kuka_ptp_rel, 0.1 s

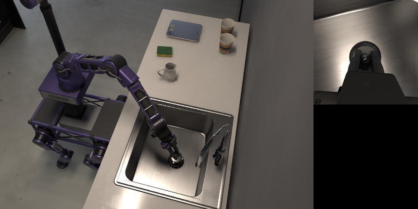R joints 9 61 -18 72 37 23 -25, 712 -248 65, 46 -17 -87, -34 -94 0, 19. Torso joints 87. Camera 776 -946 1533, -14 55 -82, 97 26 1

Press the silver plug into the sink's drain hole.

GRIP(0.1)
